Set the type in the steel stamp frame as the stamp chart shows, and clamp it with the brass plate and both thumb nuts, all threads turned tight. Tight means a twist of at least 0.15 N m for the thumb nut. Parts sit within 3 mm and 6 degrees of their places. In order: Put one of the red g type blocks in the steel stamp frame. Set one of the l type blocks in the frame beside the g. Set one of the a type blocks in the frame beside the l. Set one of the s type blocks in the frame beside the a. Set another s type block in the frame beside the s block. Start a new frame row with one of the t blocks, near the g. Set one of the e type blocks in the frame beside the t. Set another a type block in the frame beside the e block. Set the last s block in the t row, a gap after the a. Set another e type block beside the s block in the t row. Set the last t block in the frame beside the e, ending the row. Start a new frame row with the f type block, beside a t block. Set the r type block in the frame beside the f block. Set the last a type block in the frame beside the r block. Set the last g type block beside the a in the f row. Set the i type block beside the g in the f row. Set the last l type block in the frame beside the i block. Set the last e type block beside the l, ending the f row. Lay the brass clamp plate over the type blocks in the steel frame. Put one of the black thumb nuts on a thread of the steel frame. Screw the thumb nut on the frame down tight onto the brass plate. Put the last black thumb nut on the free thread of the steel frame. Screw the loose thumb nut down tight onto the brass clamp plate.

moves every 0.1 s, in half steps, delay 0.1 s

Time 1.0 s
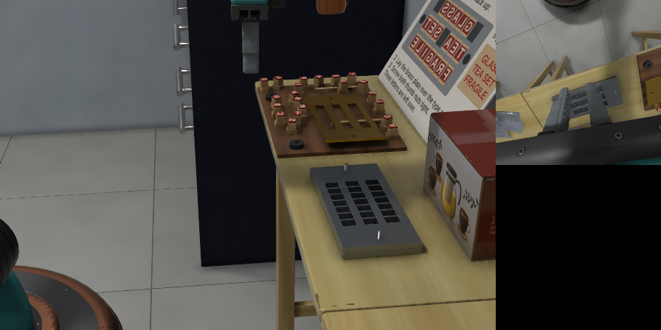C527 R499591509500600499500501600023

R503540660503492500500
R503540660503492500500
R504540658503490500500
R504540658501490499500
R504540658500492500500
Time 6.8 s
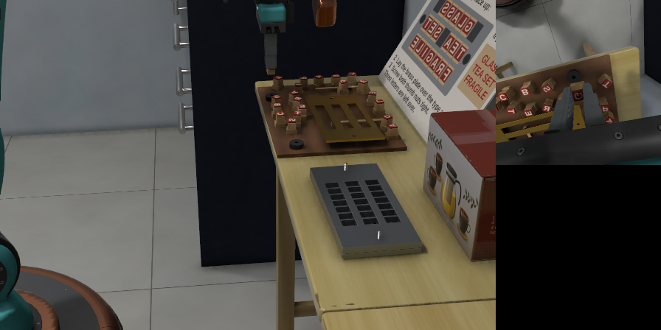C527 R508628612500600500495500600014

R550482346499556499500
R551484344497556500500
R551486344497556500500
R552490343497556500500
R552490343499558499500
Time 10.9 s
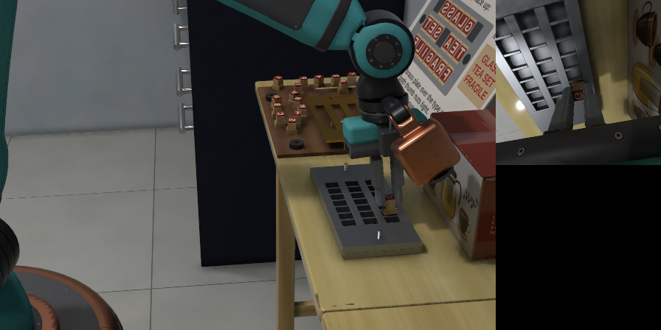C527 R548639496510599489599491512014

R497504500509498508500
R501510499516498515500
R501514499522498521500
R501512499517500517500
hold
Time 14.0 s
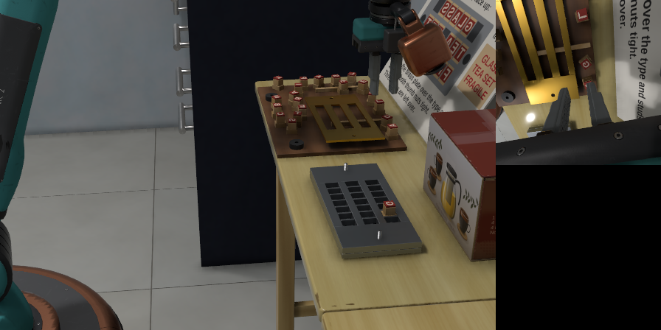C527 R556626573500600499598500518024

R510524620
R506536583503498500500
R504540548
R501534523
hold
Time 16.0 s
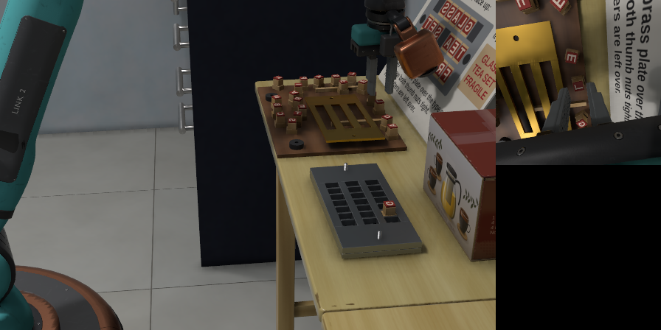C527 R559636593500600500598500520024

R499532499
hold
hold
hold
R499498499500500500476
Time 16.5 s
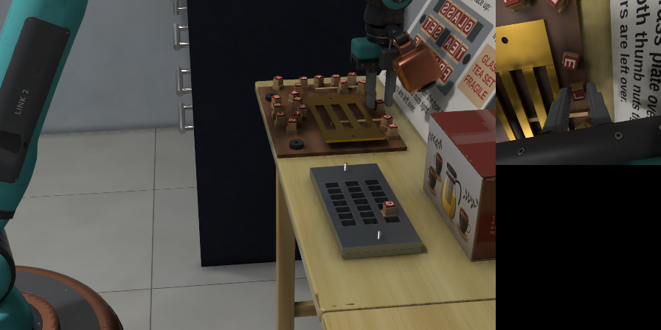C527 R559642593500600500598500519024

hold
hold
hold
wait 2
R499484499
R498468496
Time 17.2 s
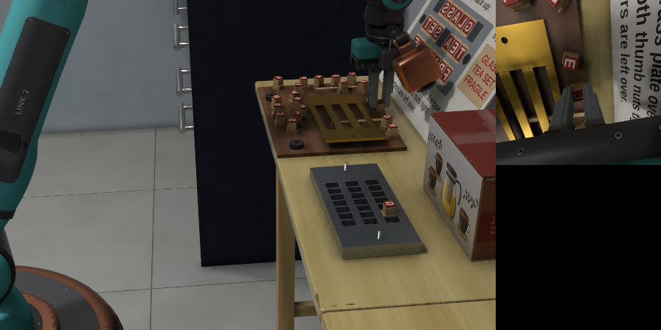C527 R559642593500600500598500519014

R498442493
R497426483
R493426458
R488436425
R486452390500502500500
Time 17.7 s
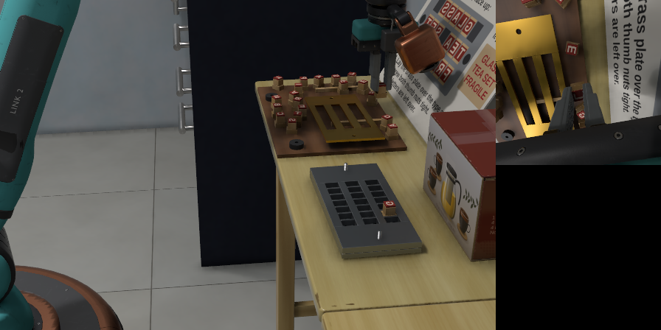C527 R558631590500600500598500519014

R482466362
R482476348500504500500
R480482341499504499500
R479486339499504499500
R479490339
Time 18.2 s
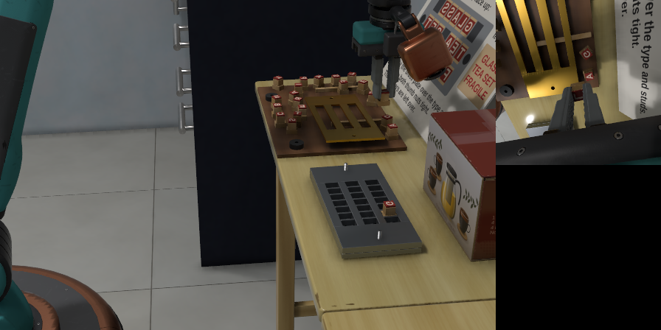C527 R555625562500600501599500517014

R479492339497504500500
R480496338
R480498338499504501500
R480502338500504500500
R480506341
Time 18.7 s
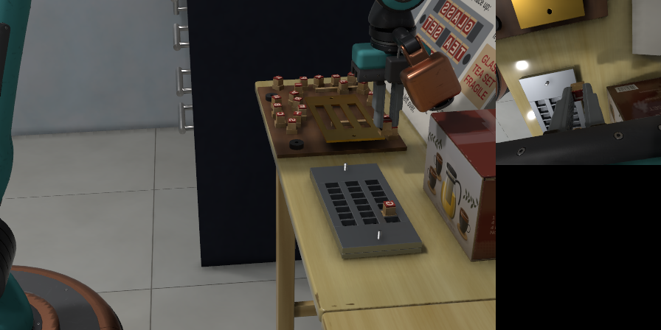C527 R551625530500600500599500515014

R482512348499504499500
R484524369
R487536397
R491542434
R495542465
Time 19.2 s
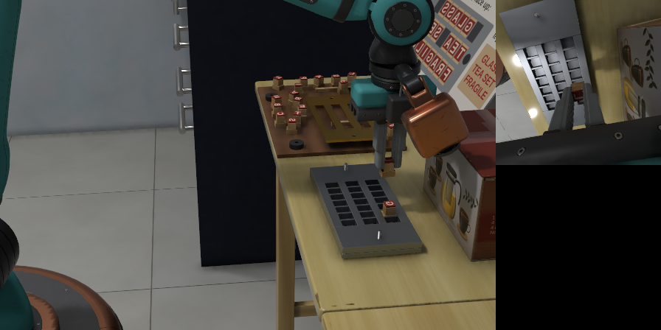C527 R548629503500600501599500513014

R497528486
hold
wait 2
R499498501
hold
hold
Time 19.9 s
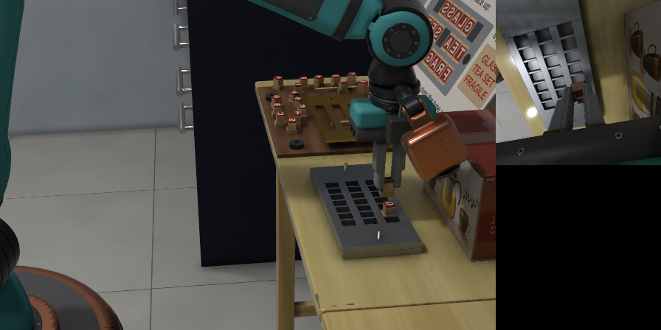C527 R548634500500600500599500513014

hold
R497498503
hold
hold
R499498501
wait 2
R499506501493500493500
R499516501485500486500
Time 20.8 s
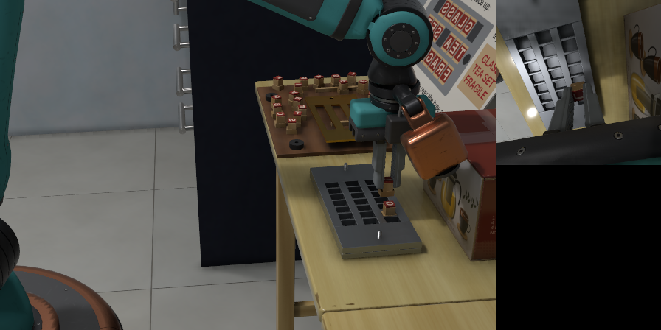C527 R548634500500600500599500513014

R499522501481502482500
R499522501481502482500
R499518501487502488500
R497512500
R496508502
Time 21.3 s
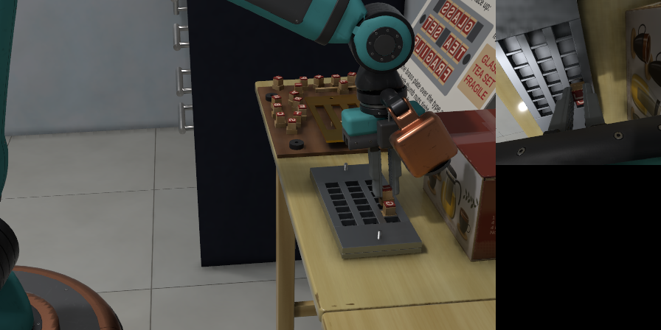C527 R548638501510599490599492512014

R494504503
R496504502503498503500
R497504500507498507500
R501510499516498515500
R503514497522500521500
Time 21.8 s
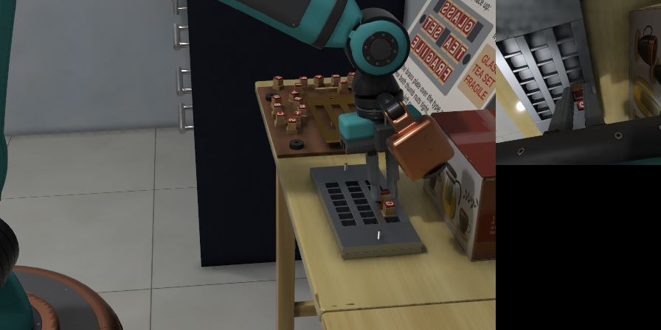C527 R548640501509599490599492513014

R501512499519500518500
hold
hold
hold
hold
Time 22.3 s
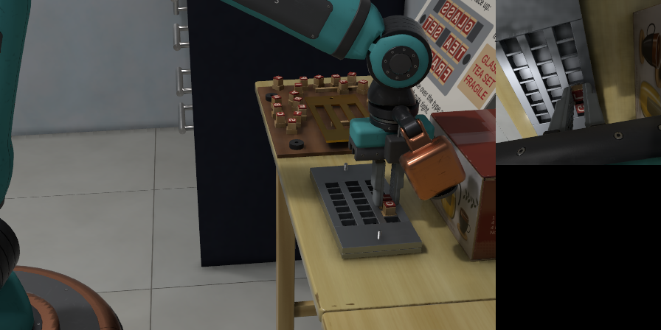C527 R548642500500600500599500513014

R497500500500500500510
R497500500500500500507
hold
R500496500
R500488500
R500474500
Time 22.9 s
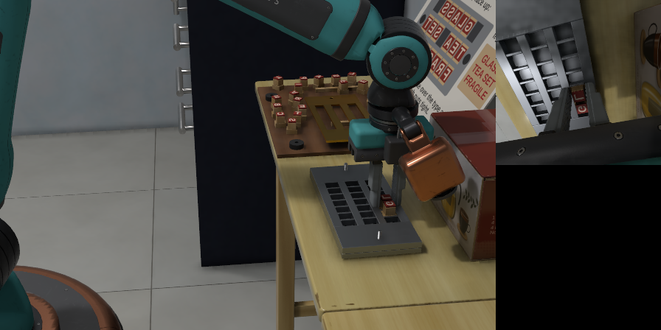C527 R548642501499600500599500513021

R499456507
R501440523
R509434555500498500500
R517440593500496500500
R523452630500494500503
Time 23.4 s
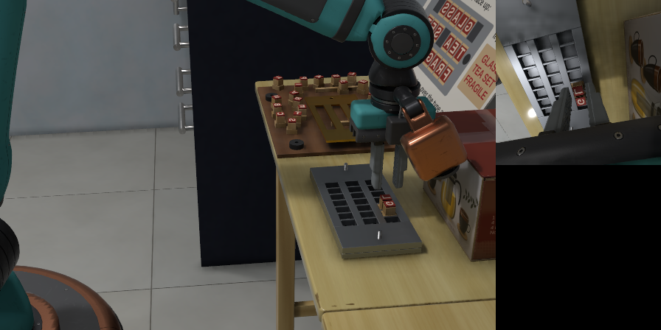C527 R549634503500600500599500513021

R528464651500492500500
R528472662501492499500
R530478666501492499500
R529486668501492499500
R529494668500492500500
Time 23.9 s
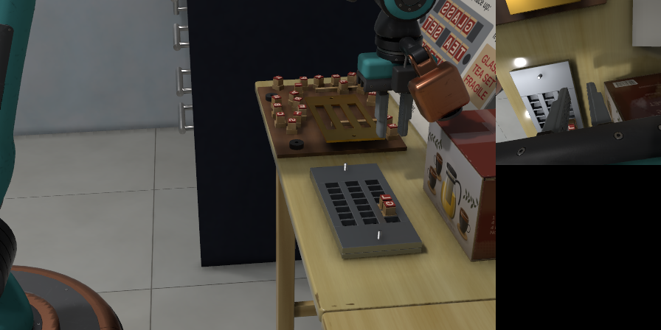C527 R554626532500600500598500518024

R527508655
R522522634503494500500
R517536599503496500500
R510542559
R505536527
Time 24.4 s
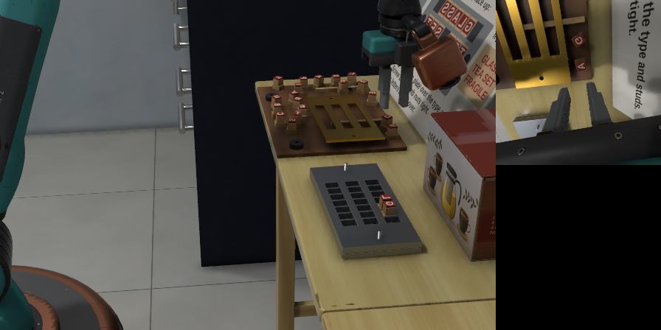C527 R560629562500600499598500522024

R500522508
hold
hold
hold
hold
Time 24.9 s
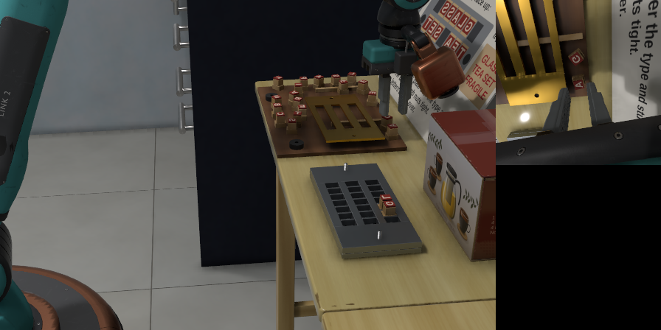C527 R560634565500600500597500522024

hold
hold
R498496496
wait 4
R499506499
R499514499
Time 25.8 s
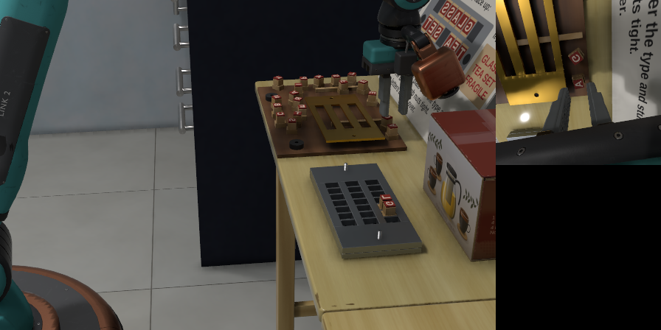C527 R560634565500600500597500522024

R499526499
R499532499500498500500
R499534499
R499528499
R499516499
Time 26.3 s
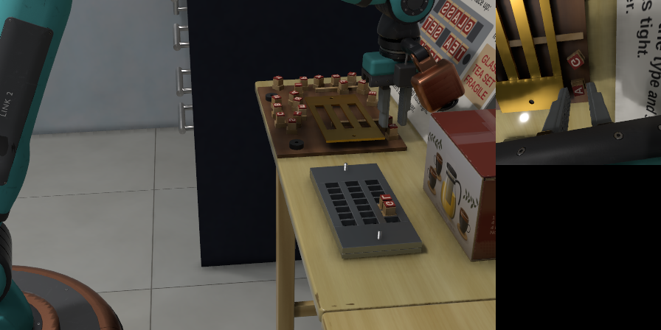C527 R560640565500600500597500523024

hold
hold
R497498497500500500476
hold
hold
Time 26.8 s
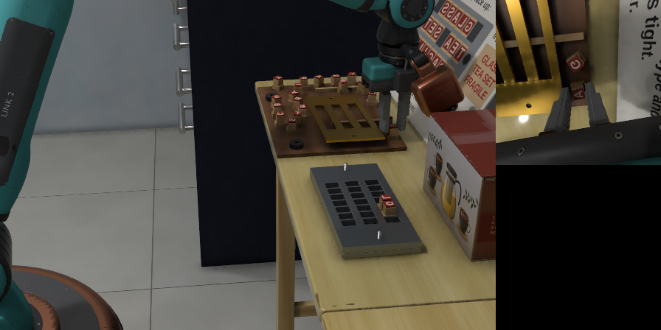C527 R560642565500600500597500523014

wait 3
R499482499
R499466499
R497446497500498500500
R497436492500490500500
R494440480500472500500
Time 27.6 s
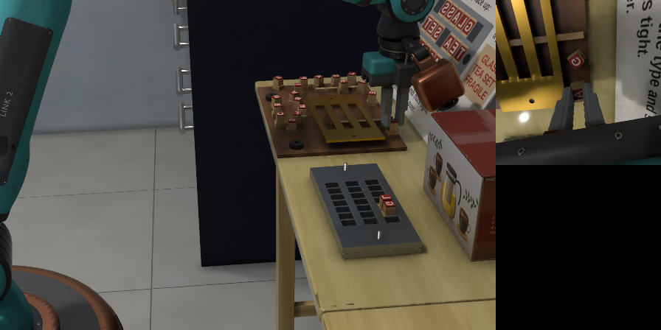C527 R560638565500600500597500523014

R492452465500452500500
R489466451500430500500
R487476438501414499500
R484482430501404499500
R483486428501398499500
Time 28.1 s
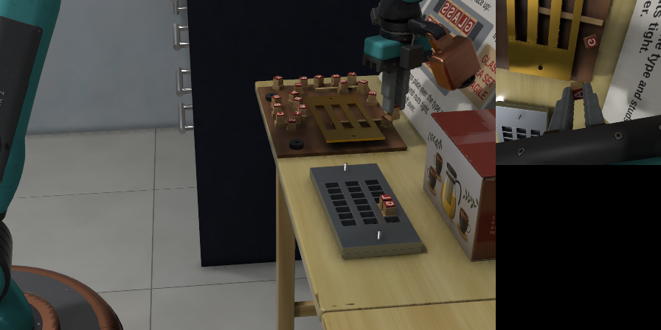C527 R559629558500600500583500555014

R482488425500398500500
R483488428499396499500
R482490425499396499500
R483492428500396500500
R482494425500396500500
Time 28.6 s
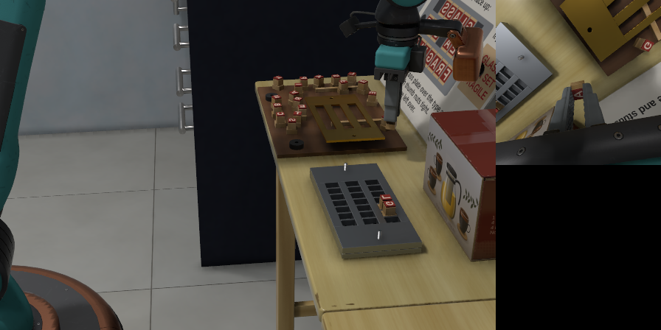C527 R556627544500600500527500596014

R484494427500396500500
R482494425500396500500
R483496428500396500500
R483498428500396500500
R483498428500396500500
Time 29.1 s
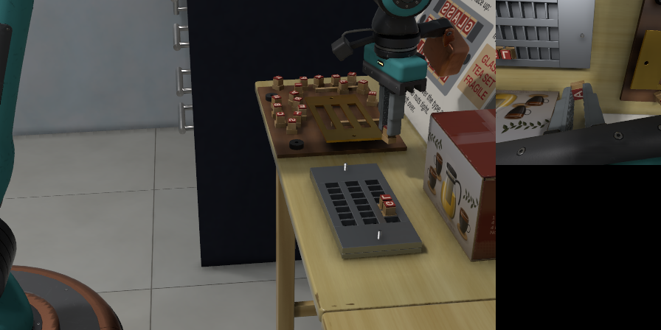C527 R553626529500600500456500590014

R482500425499396501500
R483502428499396501500
R483504428499396501500
R483506431500398500500
R484512438500410500500
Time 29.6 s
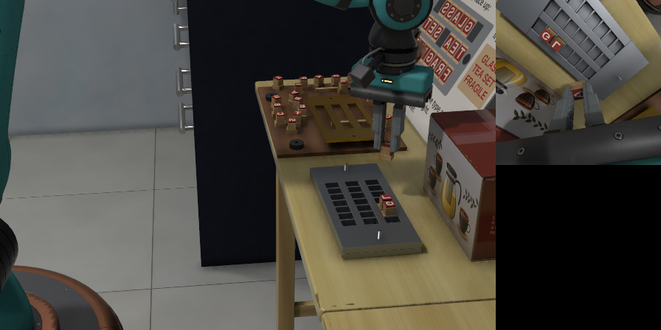C527 R549627515500600500407500537014

R487520449500426500500
R492528465500452500500
R495532482500472500500
R497524492500486500500
hold
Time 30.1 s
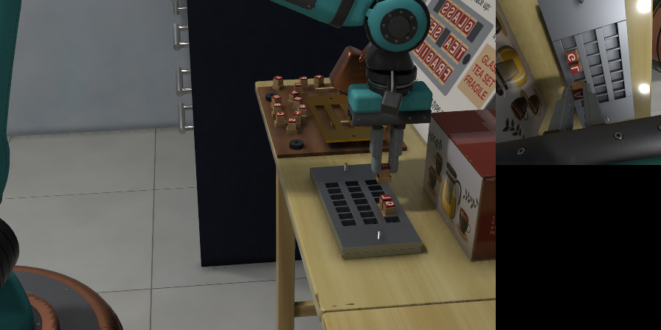C527 R547631505500600500400500490014

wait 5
R499498501
hold
hold
R497506503491500492500
R497514503484500485500
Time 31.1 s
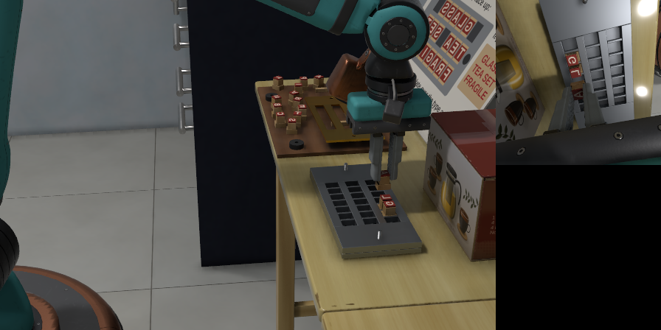C527 R547633505500600500401500487014

R496522504480502481500
R496522504481502482500
R497518503487502488500
R497514500
R497508500
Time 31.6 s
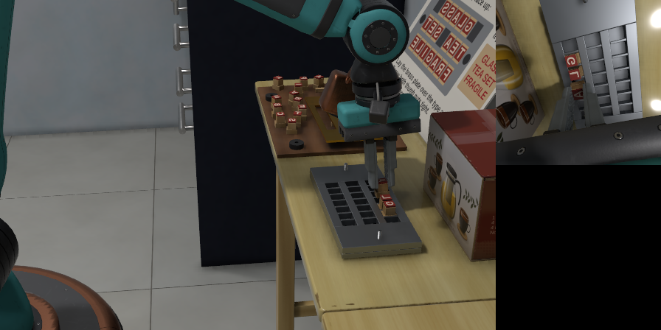C527 R547637506510599489401509488014

R496504502
R496504502503498503500
R497506503510498507500
R500510500519498515500
R501514499523500519500
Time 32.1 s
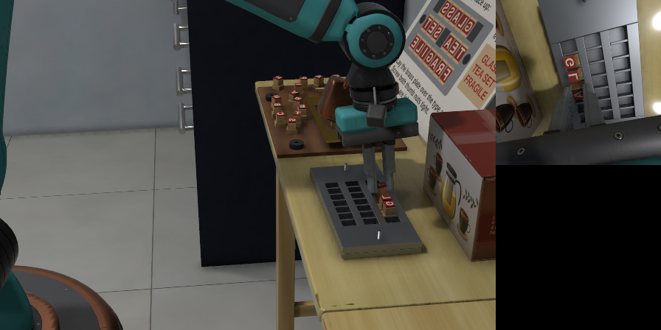C527 R547639505510599489401509487014

R501512499519500518500
R500506500
hold
hold
hold
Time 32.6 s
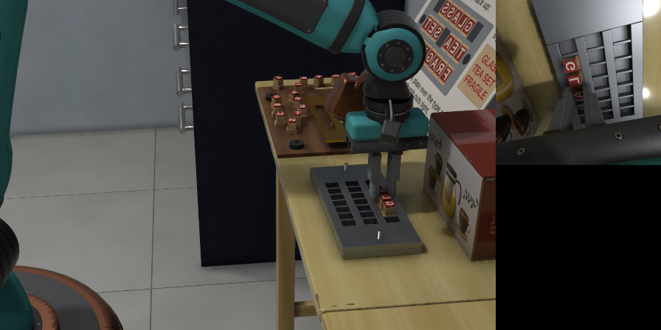C527 R547641505501600500401501487014

R497498503500500500510
R497498503500500500507
R499498501
hold
R499490499
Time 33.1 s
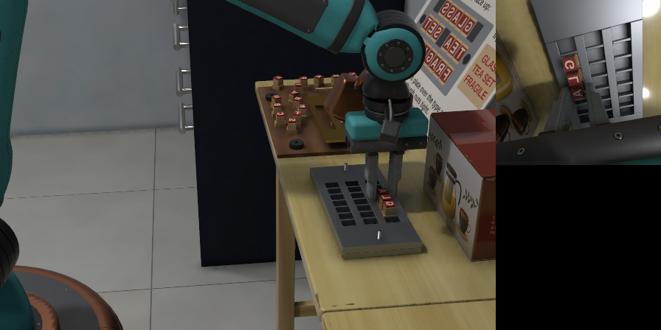C527 R547641506500600499401500487021

R499474499
R497456509
R498440526
R494438558500498500500
R493446598500496500500
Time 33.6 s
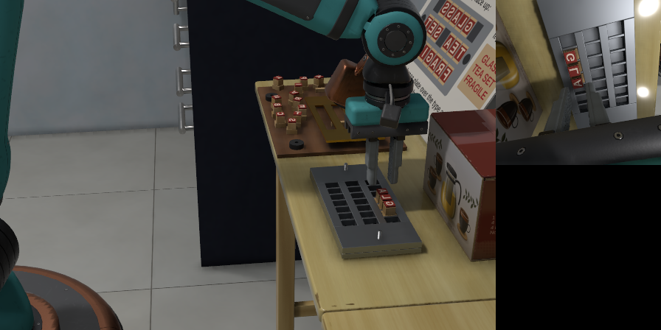C527 R547635507501600500401500488021

R492460633500494500500
R490472656500494500500
R489478666501492501500
R488482670
R489484671503492500500
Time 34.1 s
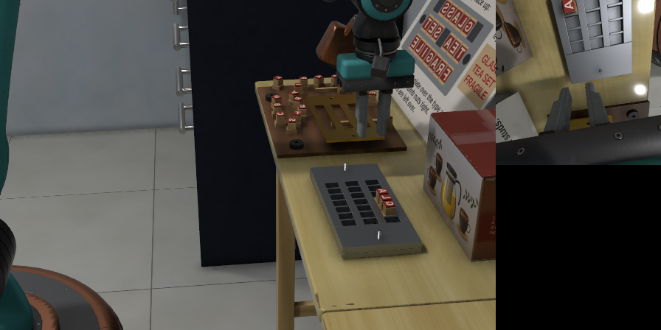C527 R546628535500600499401500484021

R489486671
R489488671501492499500
R489492671
R489494671501492501500
R488496670501494501500
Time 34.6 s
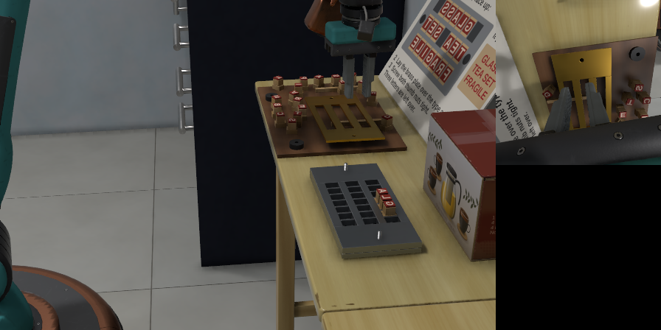C527 R544626569501600499402500479021

R489498671501492501500
R488500673
R488502673503492500500
R488504670
R490512659503494500500
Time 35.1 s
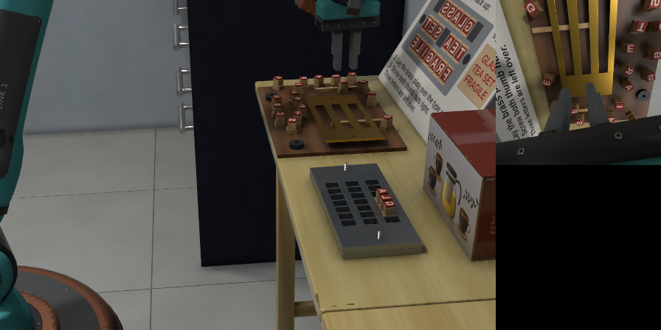C527 R542626604500600499403500475021

R490524639501494499500
R491536605
R495540564
R498534531
R499520510
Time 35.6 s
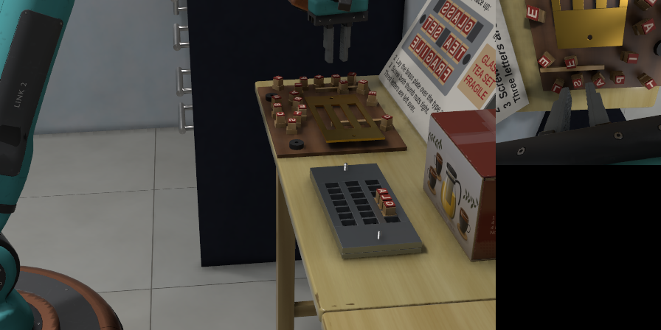C527 R541632627500600499404500472021

R497508503501500501500
hold
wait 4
R500496497
hold
hold
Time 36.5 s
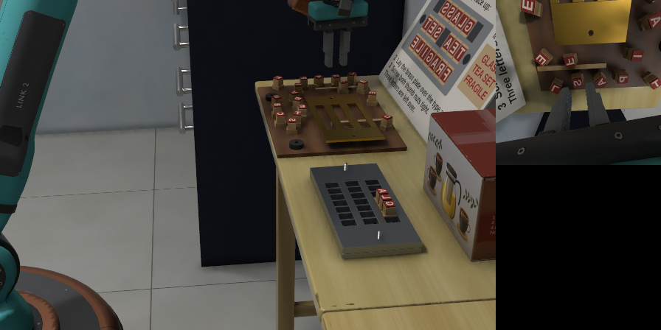C527 R541634628500600500404500472021

R498506496
R498514496
R498528496
R500534497
R500536497
R500530497
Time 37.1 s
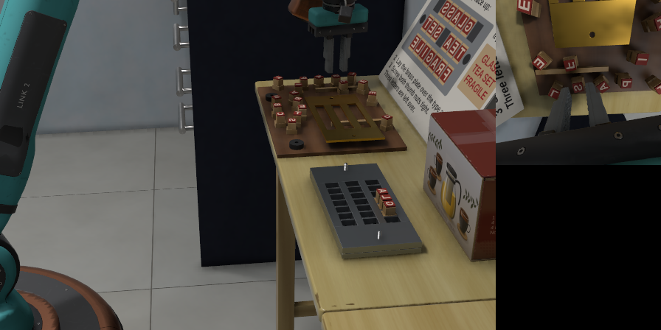C527 R541638628500600500404500472021

hold
R497506497
R497500497
R497498497500500500479
hold
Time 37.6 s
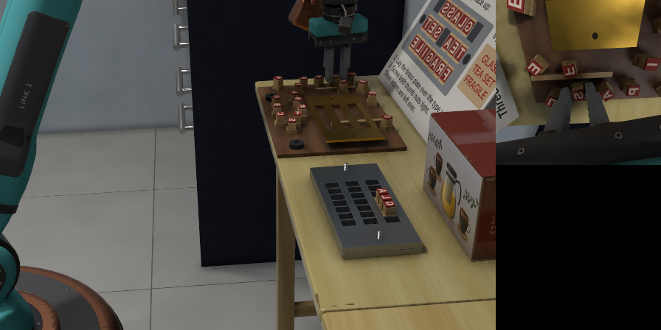C527 R541642628500600500404500472021

hold
hold
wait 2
R499482499
R499464499
R500438492
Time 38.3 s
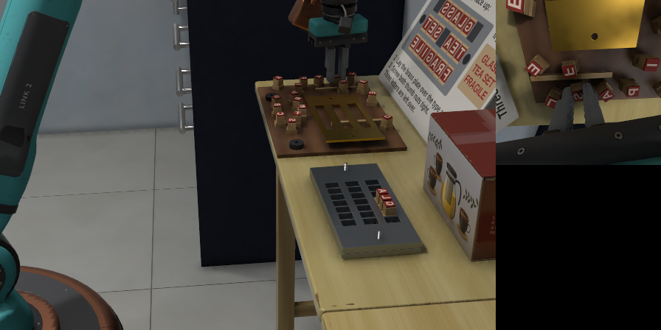C527 R541642627500600500404500472014

R499424477
R501426443501502499500
R503440407500504500500
R505458370500506500500
R504470347500506500500
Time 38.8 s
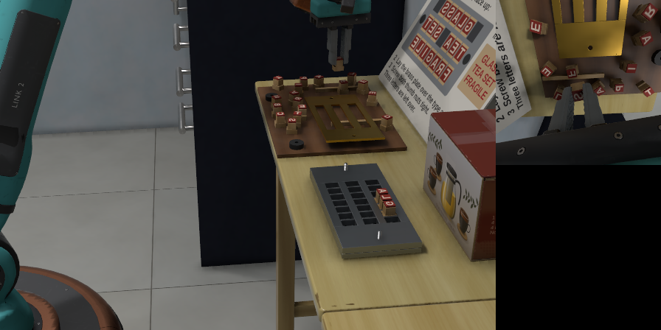C527 R541630620500600500404500472014

R505480334500506500500
R507484330499508499500
R507486327
R507488327497508500500
R507490327
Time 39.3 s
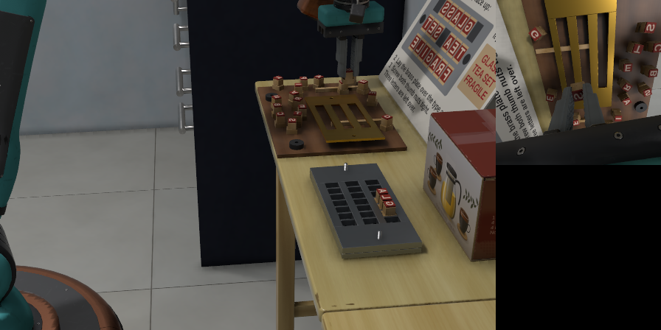C527 R543625589500600501403500477014

R507494327500508500500
R507496327
R507498327499508499500
R507500327
R507504327497508500500
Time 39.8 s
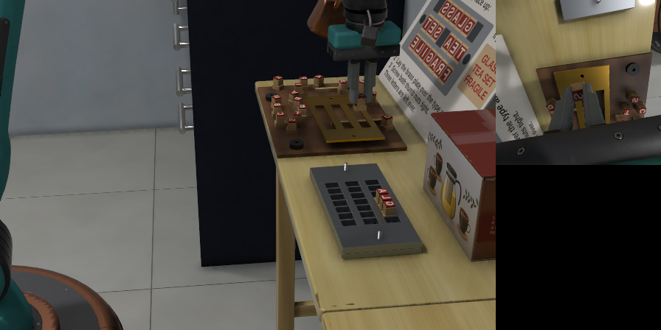C527 R545624554500600501402500481014

R507506327
R507510330497508500500
R507520350
R505532375499506499500
R503540418
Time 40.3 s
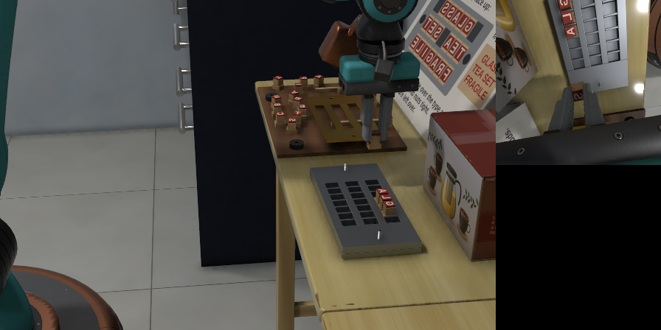C527 R546626520500600501401500486014

R502542455
R498530482
R498516493
hold
hold
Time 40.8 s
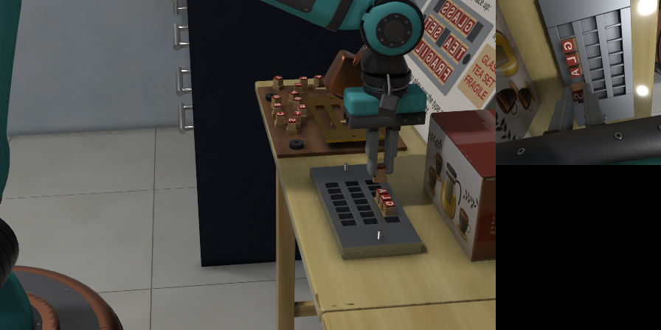C527 R547634510500600500401500487014

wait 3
R499498501
R500498503
hold
R499498501
hold
hold
R497506500493500493500
